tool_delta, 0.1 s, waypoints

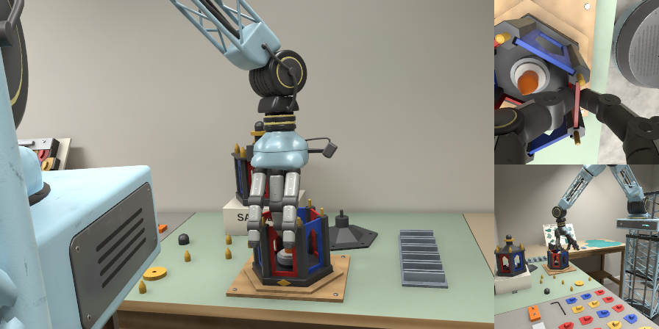R 45 292 845, -3 99 -11, -30 -12 -95, 0, tips 0 -12 175, 30 95 176, 0 10 178, -30 95 176. Camera 423, -2 20 98, 100 8 0

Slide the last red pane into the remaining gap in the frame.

R500500502500500500501t500499500i500500500m500501500r500500500
